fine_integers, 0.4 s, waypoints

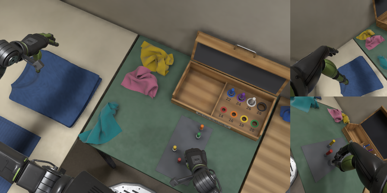R 365 -162 911, 0 0 -100, 82 58 1, 4, tips 15 38 124, 24 56 125, 6 56 125, -10 42 56, -22 42 51. L 420 450 1226, 0 0 -100, -100 -1 0, 96, tips 15 12 123, 21 -106 124, 4 -106 125, -13 -107 122, -28 -104 102. Base. Camera 84 -174 2371, 29 19 -94, 45 -89 -4
36468,-16177,91123,14409,27892,89,362,1532,3759,12357,2412,5608,12505,571,5636,12483,-1036,4223,5635,-2186,4174,5116,42037,44959,122555,22296,-22093,15,9600,1504,1197,12309,2111,-10565,12424,396,-10619,12530,-1255,-10692,12154,-2815,-10437,10222,0,0,0

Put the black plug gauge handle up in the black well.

36805,-16179,94663,14407,27888,94,0,1532,4959,11957,2203,4920,12205,571,4936,12183,-1063,4232,5641,-2125,4108,5133,42035,44958,122557,22291,-22087,20,9600,1503,1196,12310,2111,-10564,12424,395,-10617,12531,-1256,-10692,12154,-2816,-10435,10223,1,0,0
